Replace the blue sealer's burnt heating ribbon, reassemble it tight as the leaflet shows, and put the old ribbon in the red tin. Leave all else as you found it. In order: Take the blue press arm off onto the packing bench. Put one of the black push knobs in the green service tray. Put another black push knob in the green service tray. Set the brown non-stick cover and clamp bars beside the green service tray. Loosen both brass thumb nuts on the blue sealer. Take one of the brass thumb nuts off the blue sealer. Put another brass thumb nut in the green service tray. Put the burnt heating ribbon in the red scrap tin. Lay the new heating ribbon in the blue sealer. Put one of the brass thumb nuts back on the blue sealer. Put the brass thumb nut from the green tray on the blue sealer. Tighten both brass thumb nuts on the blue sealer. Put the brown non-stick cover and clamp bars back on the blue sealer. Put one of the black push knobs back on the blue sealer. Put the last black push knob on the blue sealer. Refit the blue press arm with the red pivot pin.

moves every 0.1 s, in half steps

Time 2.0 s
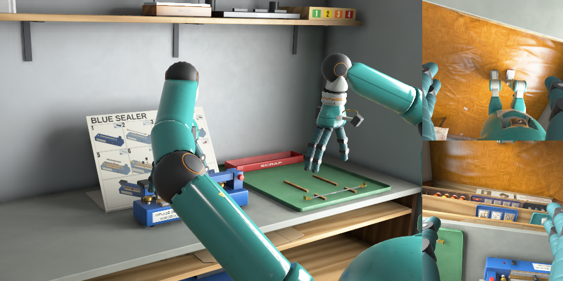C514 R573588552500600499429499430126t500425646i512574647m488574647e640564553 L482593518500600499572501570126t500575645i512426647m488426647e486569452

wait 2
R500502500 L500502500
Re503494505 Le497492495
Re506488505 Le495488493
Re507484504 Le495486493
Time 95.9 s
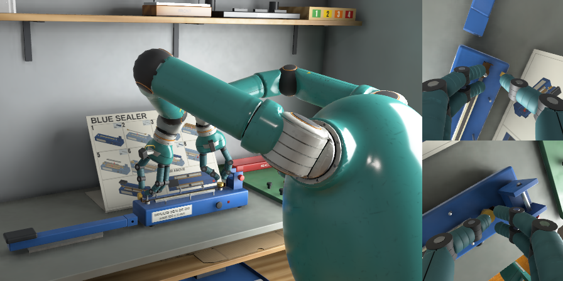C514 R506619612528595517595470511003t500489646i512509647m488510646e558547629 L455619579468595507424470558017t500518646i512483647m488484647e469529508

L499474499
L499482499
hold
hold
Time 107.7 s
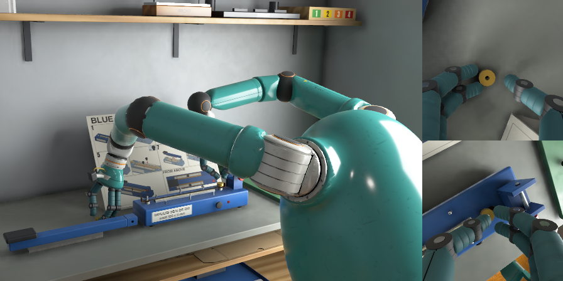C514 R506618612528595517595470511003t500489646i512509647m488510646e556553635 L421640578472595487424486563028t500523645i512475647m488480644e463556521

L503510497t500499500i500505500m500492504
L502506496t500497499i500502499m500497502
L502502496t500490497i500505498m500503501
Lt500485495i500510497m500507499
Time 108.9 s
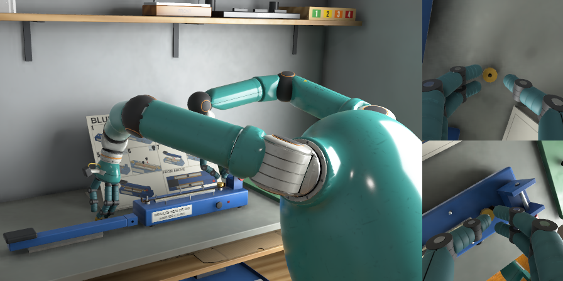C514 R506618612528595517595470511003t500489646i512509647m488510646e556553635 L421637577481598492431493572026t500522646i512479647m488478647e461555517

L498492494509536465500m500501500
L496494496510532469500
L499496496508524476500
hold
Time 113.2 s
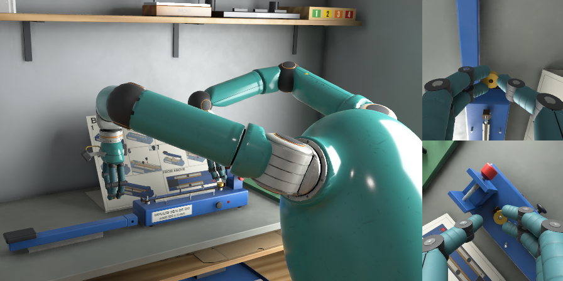C514 R507617613529594517486522403022t500479646i512519647m488520646e556545633 L433620567501600500447501585008t500514645i512489646m488488646e457546498

R503504497531606520500 L543458467e506462455
R501500499530606522500e500486494 L543456467e510462457
R503500500529608520500e506480495 L543456467
R503502500520608522500 L537464472
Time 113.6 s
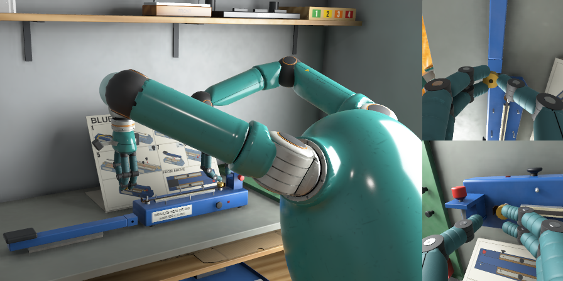C514 R508618612528595515414532460023t500479646i512519647m488520646e557541631 L444609559501600500447501584008t500514645i512489646m488488646e459538488

R500502500514608525500 L528472478
R500502500508608527500e532484517 L516486488
R500500500505608527500
R500502500504610529500e541478519
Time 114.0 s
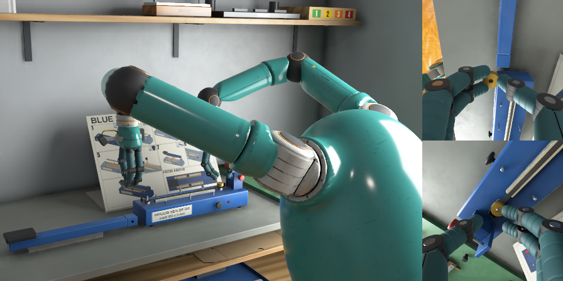C514 R508618612516599502409514539023t500479646i512519647m488520646e563537634 L447606557501600499446501584008t500514645i512489646m488488646e460536484

R500502497504606529500 L500500500
R500500497503588524500e538476509
R503504497502566517500
R500500500501536510500
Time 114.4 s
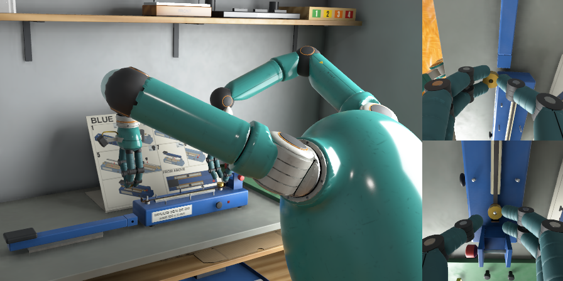C514 R507619611501600499445501583023t500479646i512519647m488520646e571533637 L447607557501600499446501584008t500514645i512489646m488488646e459537484

hold
R500502500
hold
hold
R499514499501500499500
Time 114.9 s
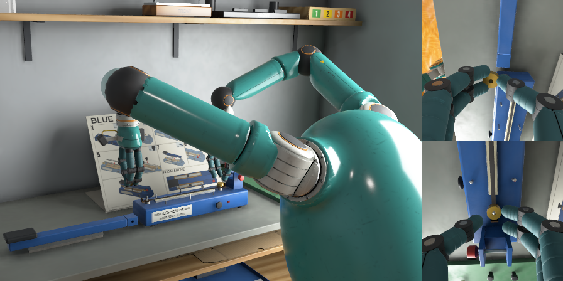C514 R507619611500600499447501585023t500479646i512519647m488520646e572532637 L446606557501600499446501584008t500514645i512489646m488488646e459536484

R499526499
R500528500
R500522500 Lt500481491i500515493
Re495500497
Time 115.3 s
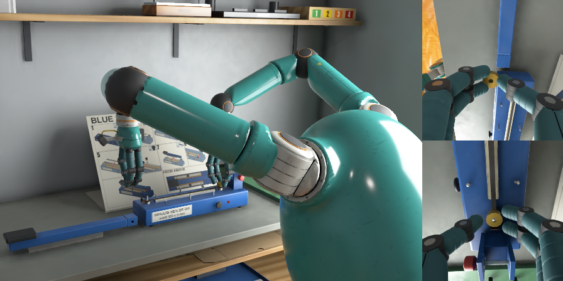C514 R507624611501600499447501585023t500479646i512519647m488520646e570535637 L446606557501600499447501584008t500514645i512489646m488488646e459536484

R501504499500502500500
hold
hold
Rt500505500i500496500m500496500
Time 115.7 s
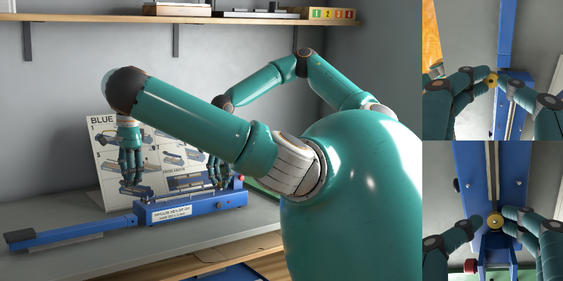C514 R507624611501600499447501585023t500479646i512519647m488520646e569534637 L447606557501600499446501584008t500514645i512489646m488488646e460536484

Ri500495500m500495500
Rt500505500i500495500
Rt500505500i500495500m500495500
Rt500505500i500498500m500500499
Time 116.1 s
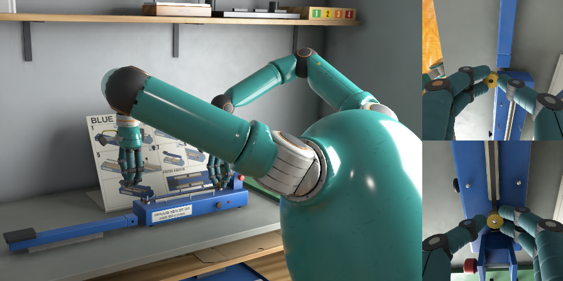C514 R507624611501600499447501585013t500485646i512515647m488516647e569534637 L447606557501600499447501584008t500514645i512489646m488488646e460536484

R500500500t500504499i500497499m500497499
Rt500511495i500492497m500491497
Rt500518490i500485493m500485494
Rt500520489i500484493m500483493
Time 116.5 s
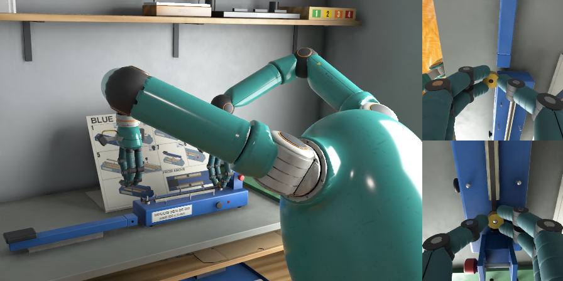C514 R507624611501600499447501585010t500487646i512514647m488515646e569534637 L447606557501600499447501584008t500514645i512489646m488488646e460536484

Rt500520490i500484493m500483493
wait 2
Ri500485494 Lm500517492
hold
R499496501
hold
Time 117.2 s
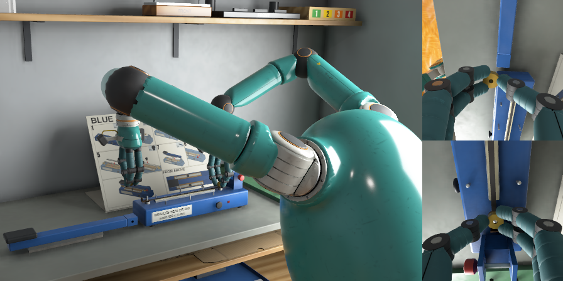C514 R507624611501600499447501585008t500487645i512512646m488514646e569534637 L447606557501600499447501584008t500514645i512489646m488488646e460536484

hold
R499496501500482500500
R499496501500462500500
R499496501500452500500
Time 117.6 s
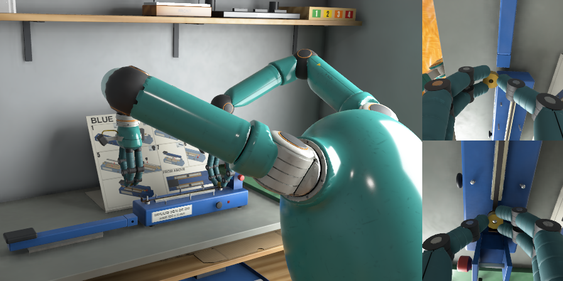C514 R507624611501600500433501574008t500487645i512512646m488513646e570535637 L447606557501600499447501584008t500514645i512489646m488488646e460536484

R499496501500446500500
R499496501500444500500e504504504
R499498501500448500500
R499498501500464500500
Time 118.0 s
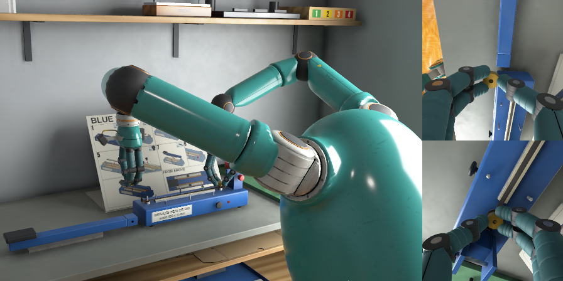C514 R507624611500600500410500544008t500487645i512511646m488513646e570537638 L447606557501600499447501584008t500514645i512489646m488488646e460536484

R499496501500480500500
hold
hold
hold
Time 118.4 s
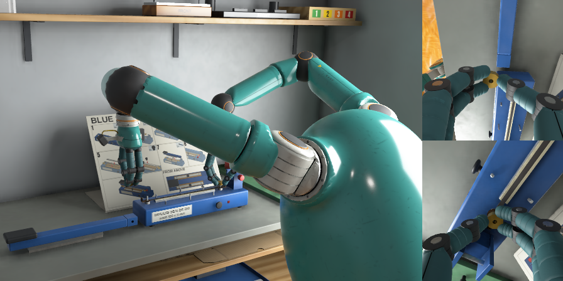C514 R507623612500600500408500539008t500487645i512511646m488513646e570537639 L447606557501600499447501584008t500514645i512489646m488488646e460536484

R500486500
R500468500
R510444502
R528432505e542466503
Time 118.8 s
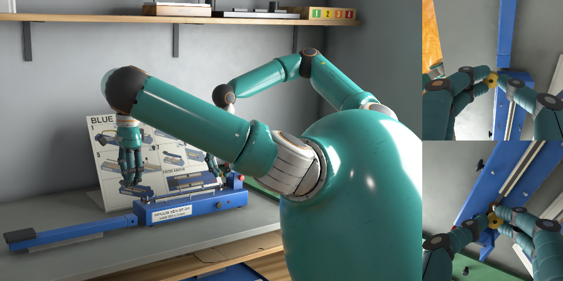C514 R509615612500600500408500539008t500487645i512512646m488513646e573535639 L446606557501600499446501584008t500514645i512489646m488488646e460536484

R563452511e566468511
R595482517
R611504519
R609514521
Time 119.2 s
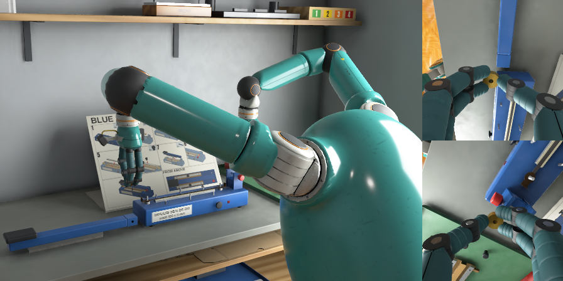C514 R529611615500600500408500539008t500487645i512512646m488513646e591531643 L447606557501600499447501584008t500514645i512489646m488488646e460536484

R602532519500498497500
R597550516
R591562515e580528515
R588566515
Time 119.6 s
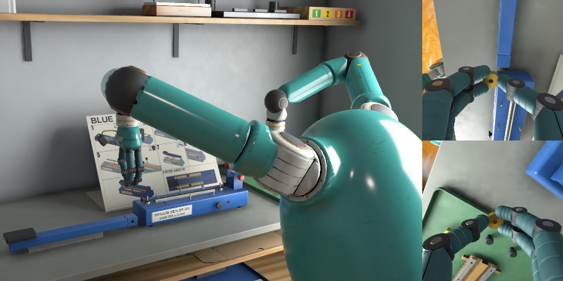C514 R550622619500600500407500538008t500487645i512512646m488513646e611536648 L446606557501600499447501584008t500514645i512489646m488488646e460536484

R588566515
R584566514
R562562509
R537554505
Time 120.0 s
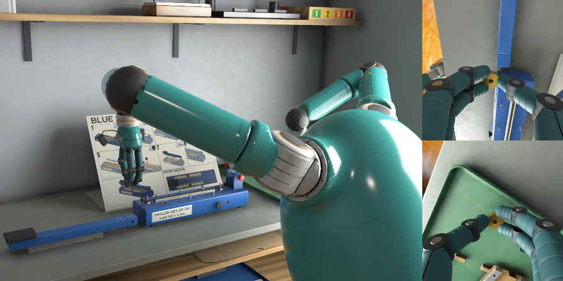C514 R565636621501600500407501538008t500487645i512512646m488513646e626545648 L447606557501600499447501584008t500514645i512489646m488488646e460536484

R514536504
R504520502
R500508500
hold
hold
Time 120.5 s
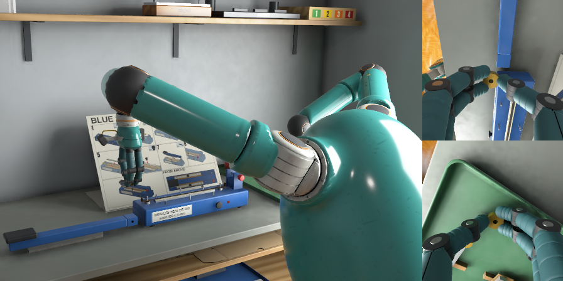C514 R566640621501600500407501538008t500487645i512512646m488513646e626546649 L447606557501600499447501584008t500514645i512489646m488488646e460536484

R500500500t500515493i500489496m500488496
R500496500t500505498i500496499m500496499
R500494500t500499500i500501500m500501500
R499494501t500498500i500502500m500502500
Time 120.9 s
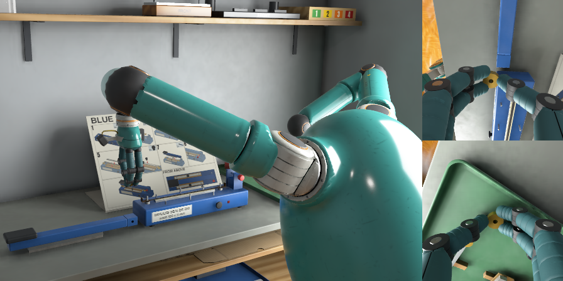C514 R567639621501600500408501538010t500486645i512513647m488515647e626546649 L447606557501600499447501584008t500514645i512489646m488488646e460536484

R499486501t500497500i500503500m500503500
R500474500t500496500i500504500m500504500
R501462499t500495500i500505500m500504500
R500454500m500502500
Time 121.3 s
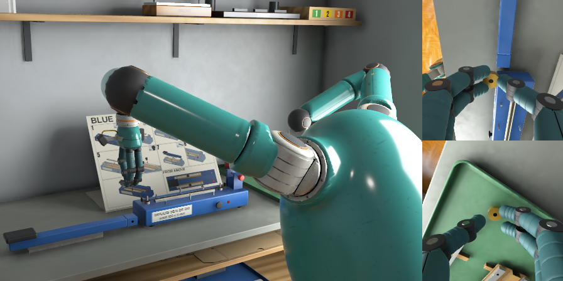C514 R567634622501600500408501538019t500482645i512517647m488519647e629545648 L447606557501600499447501584008t500514645i512489646m488488646e460536484

R497456500
R500466500
R500480500
hold
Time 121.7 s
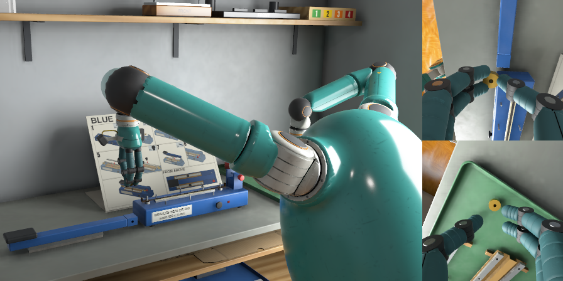C514 R566627621501600500407501538022t500480645i512519647m488519647e632544646 L447606557501600499446501584008t500514645i512489646m488488646e460536484

Lt500482492
hold
hold
hold
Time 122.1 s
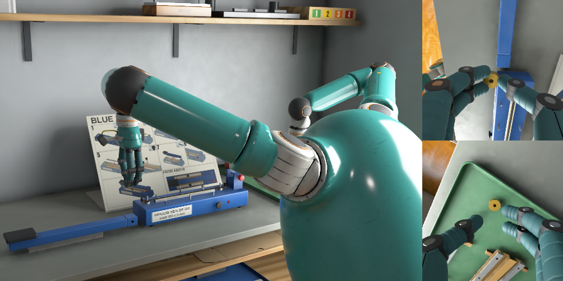C514 R566626621501600500407501538022t500480645i512519647m488519647e632544646 L447606557501600499446501584008t500514645i512489646m488488646e460536484

R500502500
hold
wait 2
Rt500497501i500503501m500503501
Rt500484505i500516504m500516504
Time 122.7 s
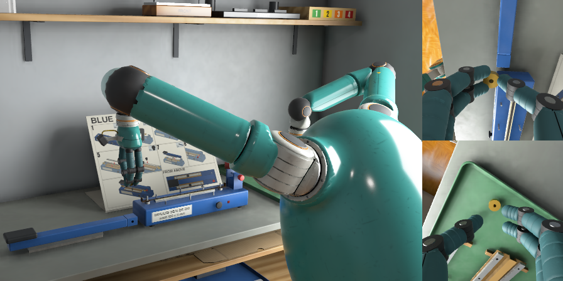C514 R566627621501600500407501538023t500479645i512520647m488520647e632544646 L447606557501600499447501584008t500514645i512489646m488488646e460536484

Rt500466505i500535504m500531504
Rt500456501i500543501m500545500
Rt500462496i500540496m500537497
Ri500526495m500527495
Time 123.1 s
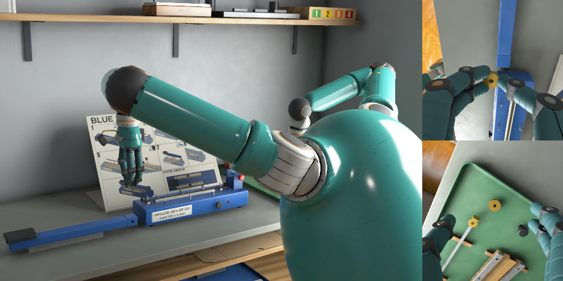C514 R566627621501600500407501538106t500437649i512561650m488560650e632544646 L447606557501600499447501584008t500514645i512489646m488488646e460536484

Rt500486496
hold
hold
Rt500499500
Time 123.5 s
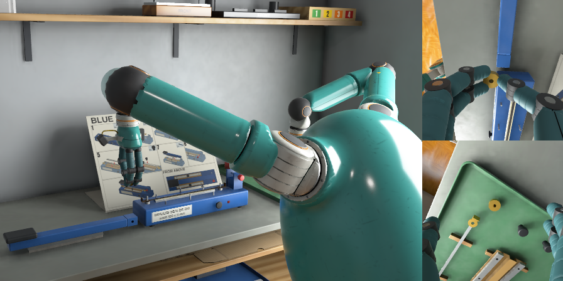C514 R566627621501600500407501538126t500424645i512574647m488573647e632544646 L447606557501600499447501584008t500514645i512489646m488488646e460536484

R490494498500502500500t500509500i500492500m500492500
R471482491500506500500t500513500i500488500m500488500e469478504
R453470486500510500500i500489500m500489500e447468504
R440462484500514500500t500509499i500490499m500489499e435466502
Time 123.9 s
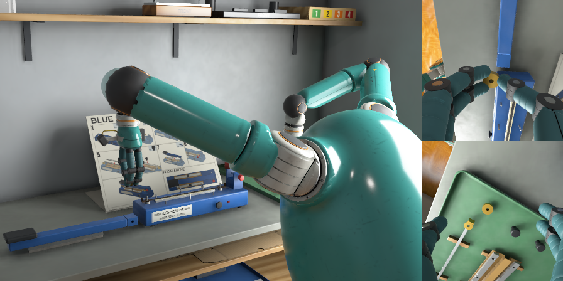C514 R561623620501600500409501542110t500435646i512563647m488562647e625540647 L447606557501600499446501584008t500514645i512489646m488488646e460536484

R434460483500516500500t500507500i500489500m500489500e431466500
R433460482499514501500t500507500i500489500m500489500e431468494
R432462480499514501500t500506500i500488500m500488500
R429466480500516500500t500507500i500489498m500488497
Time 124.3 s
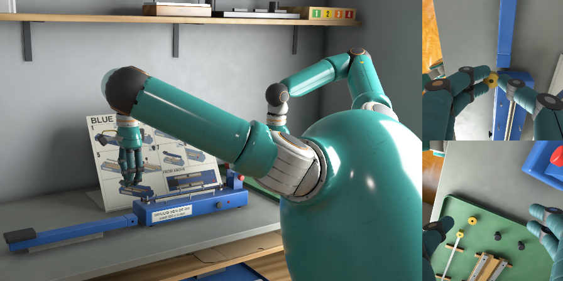C514 R546615616501600499414501552089t500443646i512551647m488550647e610533646 L447607557501600499447502584008t500514645i512489646m488488646e459536484

R428474479500516500500t500507500i500489493m500488492
R425486478499516501500t500508500i500488488m500487486
R425494478499518501500t500509498i500488486m500489487
R422498478500518500500t500509494i500489490m500490491e422488478
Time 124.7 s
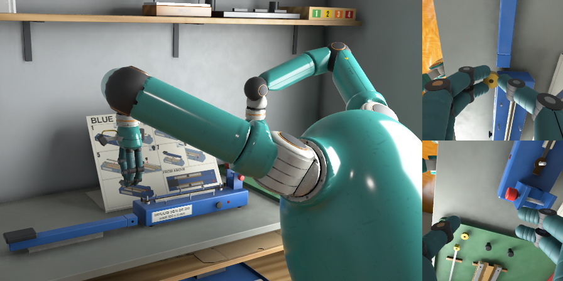C514 R530611611501600499422502562064t500452645i512535636m488533634e593530643 L447606557501600499447501584008t500514645i512489646m488488646e460536484

R422500478500516500500t500509491i500489495m500490496e424490474
R422500478500516503500t500510488i500490498m500491499e428496473
R425502478500518503500t500512489i500487500m500488500e431504473
R423502477500518500500t500510493i500488500m500488500e428508470
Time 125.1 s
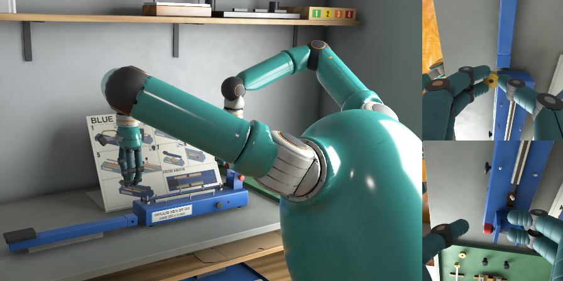C514 R513611607501600499431502572039t500466633i512522631m488522631e576529637 L446606557501600499446501584008t500514645i512489646m488488646e460536484

R423510477500516500500t500508497i500488500m500488500e428512467
R425518478500516503500t500506499i500494500m500494500e431514465
R429530480500516503500t500505500i500495500m500495500
R432536480501516501500t500510500
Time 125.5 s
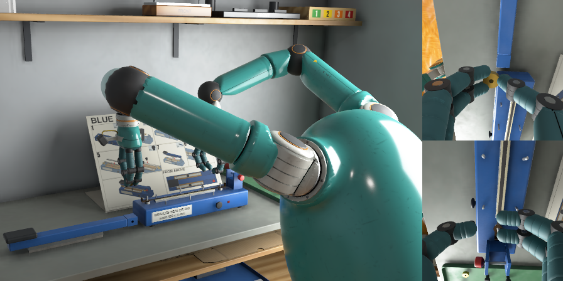C514 R496615602501600498440502580020t500475630i512512631m488512631e561532630 L446606557501600499446501584008t500514645i512489646m488488646e460536484

R443542484500512500500t500514500
R460546488499508501500t500504499i500497499m500498499
R478536493500506503500t500506495i500494496m500494496
R490518498t500504500i500500499m500501500
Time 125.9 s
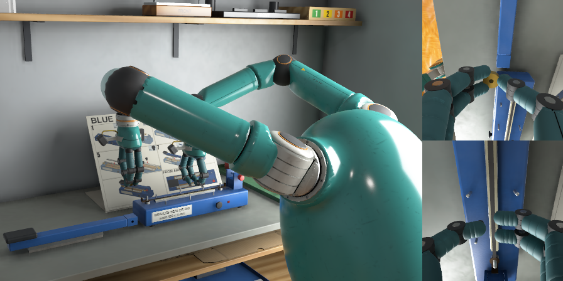C514 R487623599501600498446502584008t500484629i512508630m488509630e552539625 L446606557501600499447501584008t500514645i512489646m488488646e460536484

Rt500505498i500498498m500498498
Rt500501502i500503502m500503502
Rt500501501
hold
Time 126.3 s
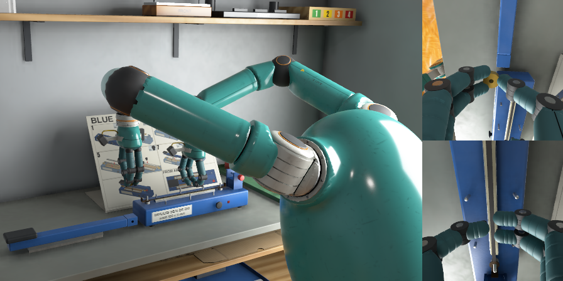C514 R486624599500600498447502585004t500488629i512509631m488510630e551540625 L447606557501600499447501584008t500514645i512489646m488488646e460536484

hold
Ri500501500
hold
R500506500
R500516500
R500522500
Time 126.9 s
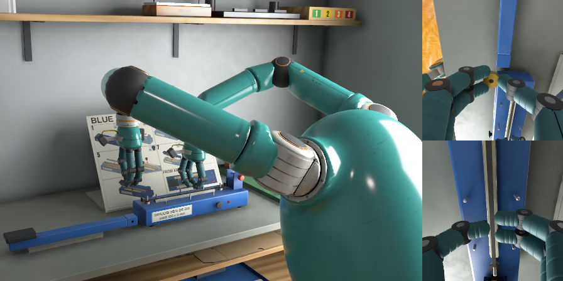C514 R487626599501600498447502584004t500488629i512510631m488510631e551540625 L447606557501600499446501584008t500514645i512489646m488488646e460536484

R500522500501502499500
R500518500e495506497
R500512500e496500496
R500508500
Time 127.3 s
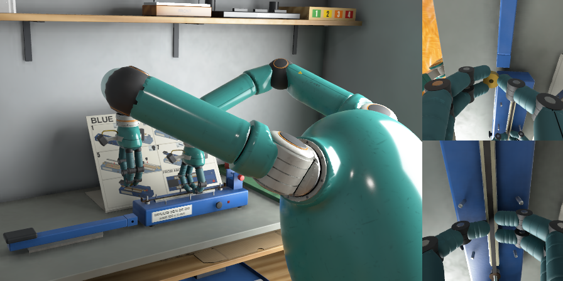C514 R487629599501600499447501585004t500488629i512510630m488510631e550542625 L447606557501600499447501584008t500514645i512489646m488488646e460536484

hold
hold
Rt500505500i500495500m500495500
hold
Rm500495500
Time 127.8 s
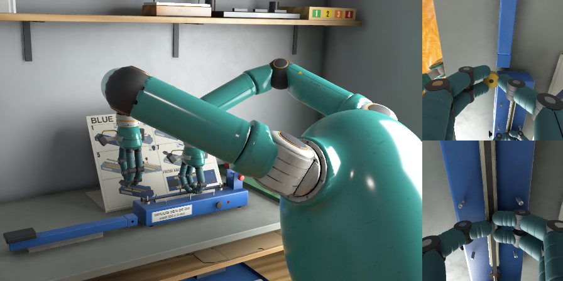C514 R486629599501600499447501585000t500491630i512508631m488508631e550542625 L447606557501600499447501584008t500514645i512489646m488488646e460536484

Rt500501499i500499499m500499499
Rt500504497i500497497m500497497
Rt500506495i500495496m500494496
Rt500507495i500494496
hold
